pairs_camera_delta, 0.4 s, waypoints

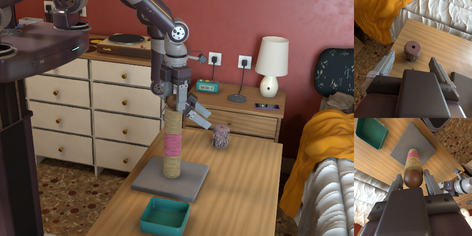R -7 -48 1302, -3 91 41, -55 -36 75, 58. L 114 5 1612, 80 57 20, -6 41 -91, 94. Base. Camera 776, 4 -91 -41

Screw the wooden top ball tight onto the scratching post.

R: position x=+0 y=+0 z=+0 rotation rx=+2.0 ry=-50.2 rz=-22.7 | L: position x=+0 y=+0 z=+0 | base forward=+0 left=+0 turn_left=+0.0
